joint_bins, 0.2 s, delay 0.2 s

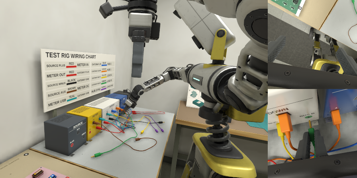R joints 69 81 -96 107 49 -46 61, 451 -436 55, 49 -14 -86, -27 -96 0, 11. L joints 139 54 -101 106 -54 110 -125, 343 242 423, 0 0 -100, 0 -100 0, 110. Torso joints 480. Base. Camera 329 635 453, 5 -98 -20, -100 -7 6

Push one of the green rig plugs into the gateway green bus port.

129 125 129 124 132 128 125 0 128 128 128 128 128 128 128 255 128 128 128 128
